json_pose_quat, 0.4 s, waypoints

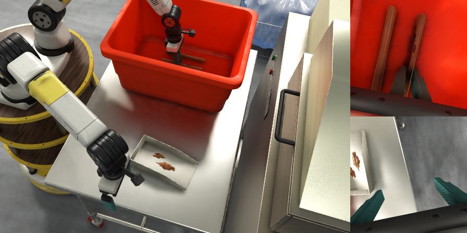R 642 -453 1047, 0 0 -100, 0 -100 0, 110. L 629 270 862, 15 0 -99, 0 -100 0, 14. Camera 865 -743 1982, -12 53 -84, 96 28 4
{"right": {"position": [0.642, -0.453, 1.047], "rotation": [0.000, -1.000, 0.001, 0.001], "gripper": 0.110}, "left": {"position": [0.629, 0.270, 0.862], "rotation": [0.001, -0.997, 0.000, -0.078], "gripper": 0.014}}

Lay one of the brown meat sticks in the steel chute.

{"left": {"position": [0.628, 0.270, 0.880], "rotation": [-0.001, -0.997, 0.000, -0.076], "gripper": 0.012}}
